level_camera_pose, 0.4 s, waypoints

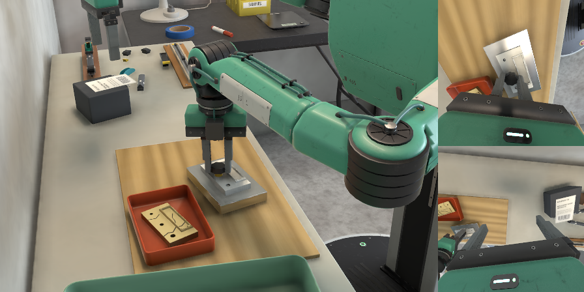R -250 358 1120, 0 100 0, -47 0 88, 110. L -18 539 924, 0 100 -1, 100 0 -8, 27. Camera 604, -1 47 88, 100 3 0
R438589530500600500453500588110 L495635481500600499600500492027

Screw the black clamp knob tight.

L495635481500600499565499424017
